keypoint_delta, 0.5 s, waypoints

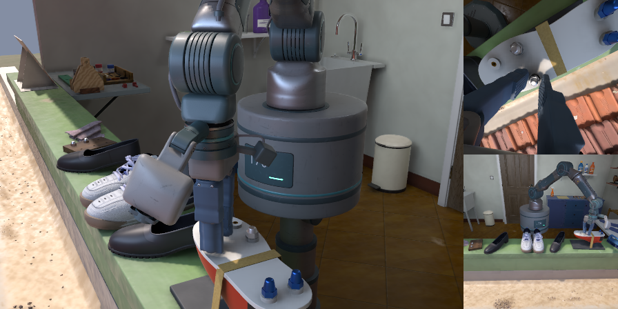R -30 325 569, 0 100 1, -29 1 -96, 23. Base. Camera 470, 0 33 95, 100 1 0

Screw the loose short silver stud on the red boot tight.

R512500504452500485546500514 B500500500
